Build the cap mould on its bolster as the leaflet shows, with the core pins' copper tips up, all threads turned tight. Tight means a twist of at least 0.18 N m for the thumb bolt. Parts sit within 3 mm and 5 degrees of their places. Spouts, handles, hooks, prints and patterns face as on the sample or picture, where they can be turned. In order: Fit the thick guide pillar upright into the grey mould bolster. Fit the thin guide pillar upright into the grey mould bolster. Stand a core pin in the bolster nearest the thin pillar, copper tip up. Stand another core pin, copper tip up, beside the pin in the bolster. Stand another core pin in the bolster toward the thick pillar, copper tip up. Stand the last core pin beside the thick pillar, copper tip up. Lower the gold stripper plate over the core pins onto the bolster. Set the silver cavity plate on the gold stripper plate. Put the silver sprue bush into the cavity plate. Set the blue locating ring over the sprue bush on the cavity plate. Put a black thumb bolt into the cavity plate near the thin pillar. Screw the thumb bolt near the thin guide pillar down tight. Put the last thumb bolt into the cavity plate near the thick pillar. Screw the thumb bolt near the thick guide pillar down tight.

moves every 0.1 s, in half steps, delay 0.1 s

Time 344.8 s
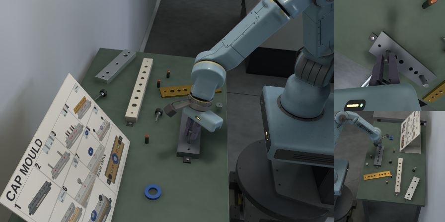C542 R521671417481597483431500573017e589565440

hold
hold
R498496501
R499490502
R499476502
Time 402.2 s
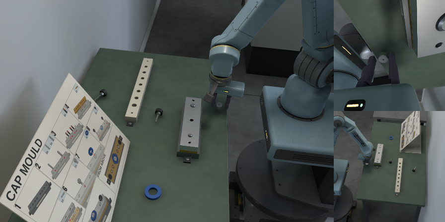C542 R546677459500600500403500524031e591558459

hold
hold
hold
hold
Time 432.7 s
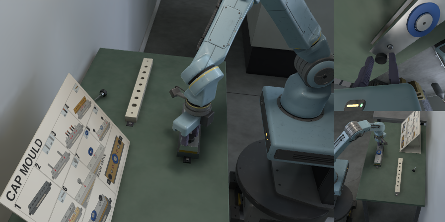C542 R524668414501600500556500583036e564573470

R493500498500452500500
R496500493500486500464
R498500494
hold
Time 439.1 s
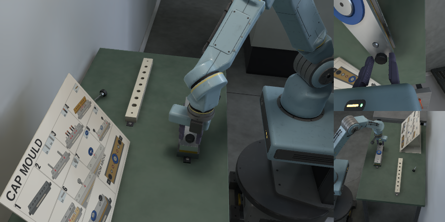C542 R526668409500600500598500478036e570569459

R498500515500392500500
R494500516500392500500
R493500514500392500500
R490500511500394500500
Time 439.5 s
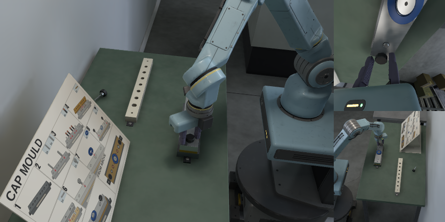C542 R526668413500600500583500556036e566571466

R487500507500396500500
R485500506500402500500e473520530
R490500501500434500500
R496500493500476500464
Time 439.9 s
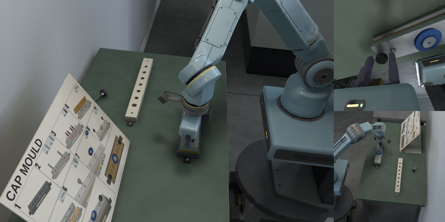C542 R523668414500600500523500597036e561574473

hold
hold
hold
hold
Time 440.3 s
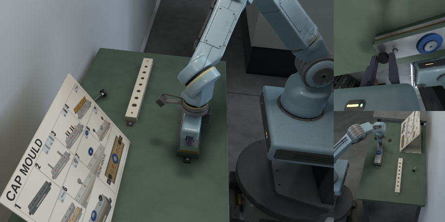C542 R523668413500600500518500598025e560575473

hold
R500500500500502500500
R502500499500532500500
R505500497500572500500
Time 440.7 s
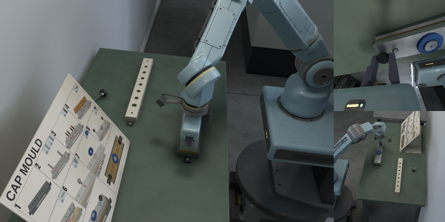C542 R523668413500600500522500598024e560575473

R507500496500598500500
R509502494500606500500
R506502492500608500500
R504502491500610500500
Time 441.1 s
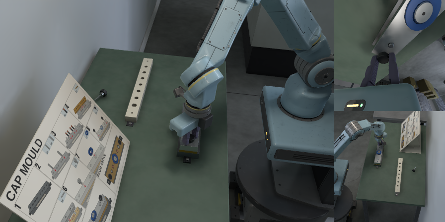C542 R525668412500600500581500559024e564572468

R504502491500608500500
R501502489500610500500
R499502490500612500500
R497502490500614500500
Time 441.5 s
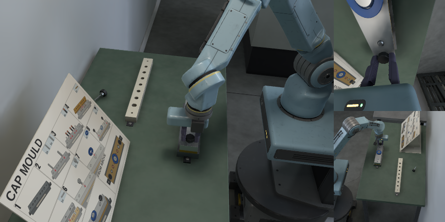C542 R525668409500600500598500480024e569570461

R494502491500614500500
R492502494500616500500
R493502496500614500500
R491502498500616500500
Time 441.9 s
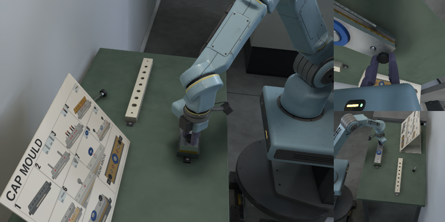C542 R523668407500600500549500413024e572570454

R490502501500618500500
R490502503500618500500
R491502504500618500500
R491502506500620500500
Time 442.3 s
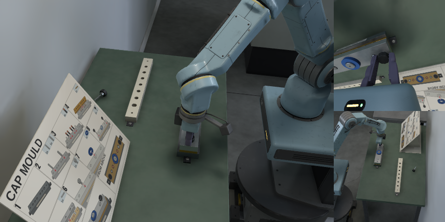C542 R521668407500600500465500406024e576570447

R494502508500620500500
R496504509500618500500
R499504511500618500500
R501504510500618500500
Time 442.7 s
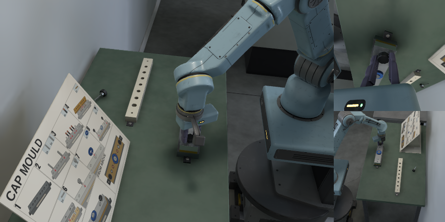C542 R519668409500600501405500470024e579571441

R503504512500618500500e517502479
R505504511500618500500e517502477
R506504509500616500500e522504472
R508504506500608500500e523506469
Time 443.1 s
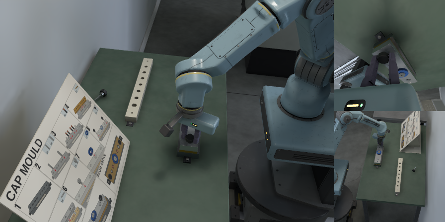C542 R520668412500600501416500555024e583571435

R507504504500594500500
R505504503500554500500
hold
hold
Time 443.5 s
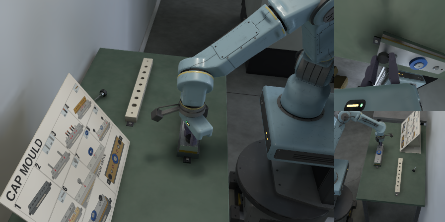C542 R521668413500600501457499590024e587572430

R500504500500500500512
hold
hold
hold
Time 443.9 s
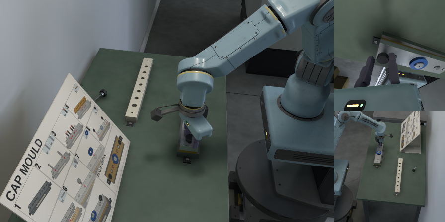C542 R521668413500600501458499591036e587572430

hold
R496502499500472500500
R489502499500434500500
R487500497498404501500
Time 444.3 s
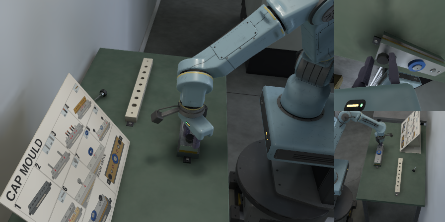C542 R520668413500600501445499583036e587572431

R487498491498388501500
R492498486500382500500
R495500483500382500500
R500500484500382500500
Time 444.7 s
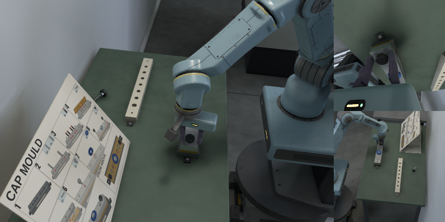C542 R518668411500600500401500515036e581571437

R504500484500380500500
R508500483500382500500
R511500487500382500500
R513500488501380502500
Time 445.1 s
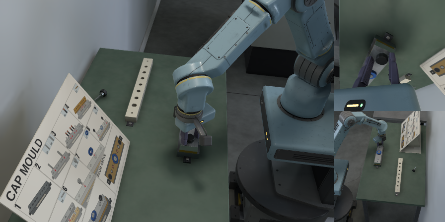C542 R519668407500600500426500433036e577571442

R515500494501380502500
R515500496500382500500
R516500500500382500500
R517500504500382500500
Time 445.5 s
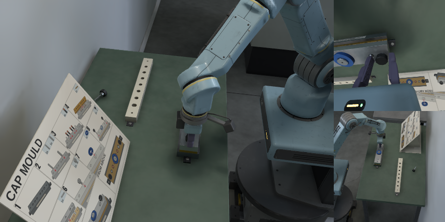C542 R522668406500600500506500400036e574570448

R517500508500380500500
R513500511500382500500
R509500512500386500500
R508500514500388500500
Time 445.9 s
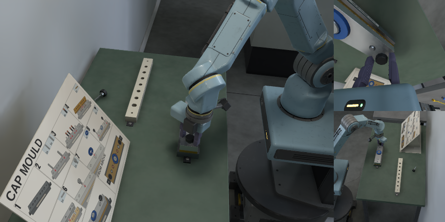C542 R525668408500600500582500443036e572570456

R504500515500392500500
R502500516501392502500
R498500515500394500500
R495500514500394500500
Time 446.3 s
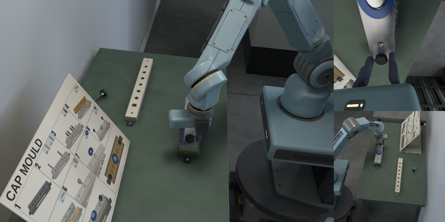C542 R526668411500600500598500521036e568570463

R491500513500394500500
R488500511500392500500
R486500510500396500500
R487500505500406500500e473520530
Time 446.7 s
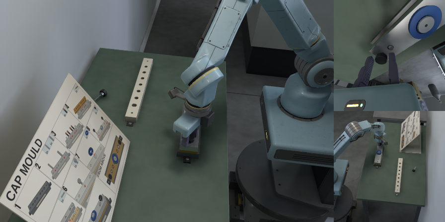C542 R524668414500600500553500585036e563573470

R491500498500438500500e480516518
R496500493500476500464
R500500492
hold
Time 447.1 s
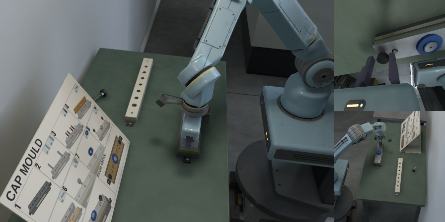C542 R523668413500600500518499598030e560576473

hold
hold
hold
R500500500500506500500
